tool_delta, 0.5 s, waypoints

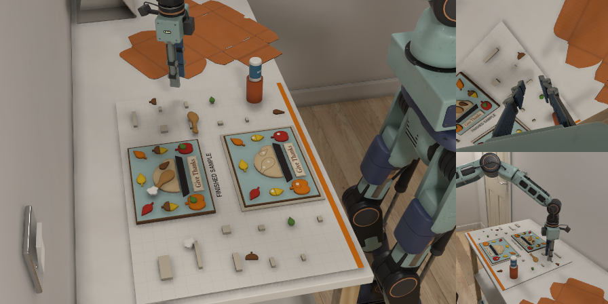R -137 923 1356, 1 100 -1, 22 0 98, 38. Base. Camera 1018, 0 66 75, 100 1 0

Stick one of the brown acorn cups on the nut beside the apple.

R565485534501501515500 B500500500
